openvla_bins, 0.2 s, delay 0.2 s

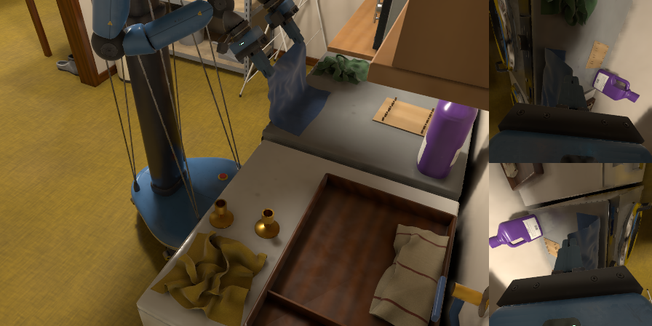R 68 -261 1163, 59 76 27, -66 27 70, 2. L 174 -398 1315, 60 75 27, 66 -27 -70, 2. Base. Camera 1610, 0 -74 -67

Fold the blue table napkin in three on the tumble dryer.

135 130 125 128 128 128 7 137 131 124 128 128 128 8 128 128 128
